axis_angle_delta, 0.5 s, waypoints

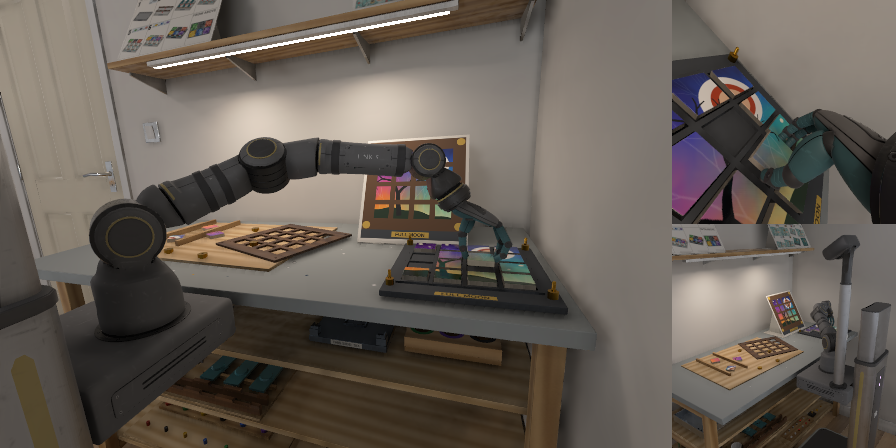R 373 -559 50, 0 0 -100, 1 -100 0, 43, tips 13 10 104, 18 66 105, 3 66 105. Base. Camera -321 -523 273, 91 36 -22, 35 -93 -6

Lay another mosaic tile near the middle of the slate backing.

position: 0.0 0.5 -1.8; rotation: -0.09 -0.09 0.99 0.4; gripper: 2.9; thumb: 0.1 1.3 -0.1; index: 0.0 -0.8 -0.1; middle: 0.0 -0.4 -0.1
base: 0.0 0.0 0.0
